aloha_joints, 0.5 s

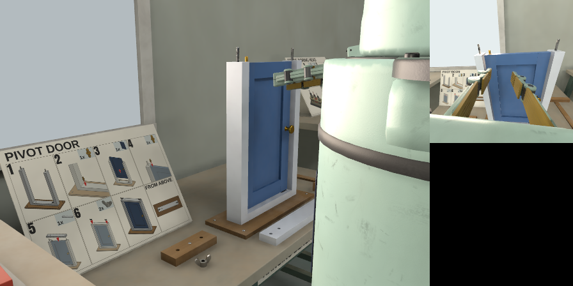R joints 78 60 137 -82 -82 -5, 462 -445 392, 98 11 -18, 7 -98 -20, 62. Torso joints 222. Base. Camera -28 397 455, 64 -73 -23, -75 -66 -1
[1.363, 1.046, 2.390, -1.424, -1.427, -0.094, 0.35, 0.222, 0.000, 0.000, 0.000]

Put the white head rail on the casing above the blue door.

[1.317, 1.047, 2.471, -1.085, -1.293, -0.010, 0.35, 0.222, 0.000, 0.000, 0.000]
